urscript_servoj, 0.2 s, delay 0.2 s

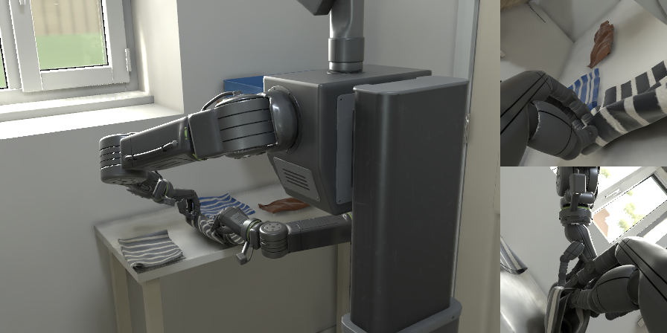R joints 16 13 -71 93 105 57 -99, 470 63 861, 83 3 -56, 52 31 79, 0, tips 15 35 106, 24 43 106, 4 41 107, -11 38 102, -23 40 92. L joints 72 30 -103 61 -26 35 91, 594 75 858, 8 -31 -95, -26 91 -32, 0, tips 14 -37 102, 18 -50 105, 4 -48 104, -11 -45 102, -23 -47 92. Torso joints 765. Base. Camera -694 678 1420, 81 -51 -29, -53 -84 -3
servoj([0.2774, 0.2244, -1.2426, 1.6239, 1.8261, 0.9989, -1.7208]) # right
rq_move(255) # right
set_thumb([0.015, 0.035, 0.106]) # right
set_index([0.024, 0.043, 0.106]) # right
set_middle([0.004, 0.041, 0.107]) # right
set_ring([-0.011, 0.038, 0.102]) # right
set_little([-0.023, 0.040, 0.092]) # right
servoj([1.2513, 0.5275, -1.7996, 1.0713, -0.4603, 0.6143, 1.5902]) # left
rq_move(254) # left
set_thumb([0.014, -0.037, 0.102]) # left
set_index([0.018, -0.050, 0.105]) # left
set_middle([0.004, -0.048, 0.104]) # left
set_ring([-0.011, -0.045, 0.102]) # left
set_little([-0.023, -0.047, 0.092]) # left
set_torso([0.765])
set_base([0.000, 0.000, 0.0000])

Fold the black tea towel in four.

servoj([0.2700, 0.1303, -1.2432, 1.4803, 1.8062, 1.0003, -1.6123]) # right
set_thumb([0.015, 0.061, 0.095]) # right
set_index([0.017, 0.030, 0.100]) # right
set_middle([0.004, 0.032, 0.102]) # right
set_ring([-0.010, 0.038, 0.102]) # right
set_little([-0.023, 0.041, 0.092]) # right
servoj([1.1910, 0.5213, -1.7760, 0.9765, -0.4506, 0.6599, 1.5223]) # left
rq_move(255) # left
set_thumb([0.014, -0.048, 0.097]) # left
set_index([0.017, -0.040, 0.101]) # left
set_middle([0.004, -0.045, 0.103]) # left
set_little([-0.023, -0.048, 0.092]) # left
